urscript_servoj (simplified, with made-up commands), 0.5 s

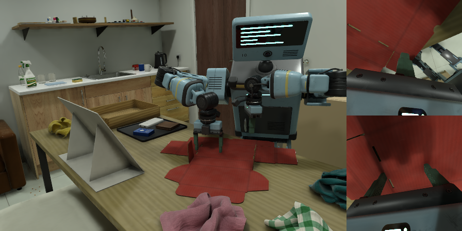R joints -32 138 63 109 -77 75 -117, 499 -208 15, 0 0 -100, 2 100 0, 95. L joints 137 9 -89 111 101 -86 32, 376 -41 65, 1 -4 -100, -94 -34 0, 0. Torso joints 290. Base. Camera 1561 57 475, -90 -35 -27, -35 93 -6
right: servoj([-0.5647, 2.4039, 1.1030, 1.9092, -1.3446, 1.3035, -2.0490])
right: rq_move(36)
left: servoj([2.3888, 0.1531, -1.5618, 1.9302, 1.7709, -1.5020, 0.5548])
left: rq_move(255)
set_torso([0.290])
set_base([0.000, 0.000, 0.0000])

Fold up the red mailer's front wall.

right: servoj([-0.5816, 2.4079, 1.0908, 1.9020, -1.3565, 1.2927, -2.0505])
left: servoj([2.3372, -0.0640, -1.5793, 1.9090, 1.7201, -1.4949, 0.4037])
set_base([0.000, 0.000, 0.0005])
